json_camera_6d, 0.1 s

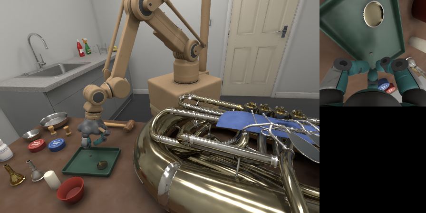R -296 160 673, -18 95 26, -90 -5 -44, 15, tips 0 -18 109, 16 9 113, -15 9 112. Camera 511, -8 -87 -49
{"arm": {"position": [-0.296, 0.160, 0.673], "rotation": [0.401, 0.317, -0.859, -0.897, -0.053, -0.438], "gripper": 0.015, "thumb": [0.000, -0.018, 0.109], "index": [0.016, 0.009, 0.113], "middle": [-0.015, 0.009, 0.112]}}

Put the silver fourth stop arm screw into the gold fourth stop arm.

{"arm": {"position": [-0.298, 0.164, 0.673], "rotation": [0.398, 0.331, -0.856, -0.907, -0.002, -0.422], "gripper": 0.015, "thumb": [0.000, -0.018, 0.109], "index": [0.016, 0.009, 0.113], "middle": [-0.015, 0.008, 0.112]}}
